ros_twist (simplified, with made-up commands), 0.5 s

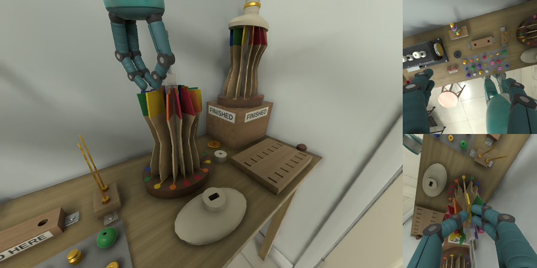R 476 -28 1030, 20 -5 -98, 70 70 11, 4, tips 0 -11 145, 12 10 146, -12 10 146. L 340 322 1127, 1 0 -100, 0 -100 0, 126, tips 0 75 145, 12 -74 147, -12 -74 147. Base. Head -19 27. Camera 194 -30 1054, 84 -29 -45, -32 -95 0

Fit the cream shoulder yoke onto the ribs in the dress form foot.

right_twist: {linear: {x: -0.001, y: 0.000, z: 0.020}, angular: {x: 0.00, y: 0.02, z: 0.02}}
right_gripper: {position: 0.009}
right_thumb: {thumb_x: 0.000, thumb_y: -0.001, thumb_z: 0.002}
right_index: {index_x: 0.000, index_y: 0.003, index_z: 0.000}
right_middle: {middle_x: 0.000, middle_y: 0.005, middle_z: 0.000}
left_twist: {linear: {x: 0.000, y: 0.000, z: 0.000}, angular: {x: 0.00, y: 0.00, z: 0.00}}
left_gripper: {position: 0.126}
left_thumb: {thumb_x: 0.000, thumb_y: 0.000, thumb_z: 0.000}
left_index: {index_x: 0.000, index_y: 0.000, index_z: 0.000}
left_middle: {middle_x: 0.000, middle_y: 0.000, middle_z: 0.000}
cmd_vel: {linear: {x: 0.000, y: 0.000}, angular: {z: 0.000}}
head: {pan: 0.00, tilt: 0.00}
